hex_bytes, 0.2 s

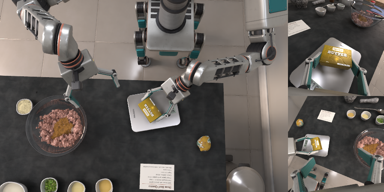R -171 756 144, 21 90 -39, -88 0 -47, 144. L 26 950 120, -62 67 -42, -56 0 83, 97. Camera 992, -1 98 18, 100 1 0

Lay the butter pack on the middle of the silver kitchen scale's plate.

80080080080080080000080080080080080080027C
